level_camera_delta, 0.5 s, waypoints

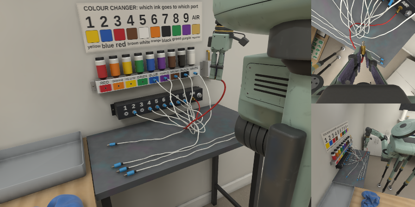R 223 147 698, -10 99 9, 57 -1 82, 12. Base. Camera 416, -3 33 94, 100 8 0

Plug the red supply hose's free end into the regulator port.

R600490580500533500488 B500500500
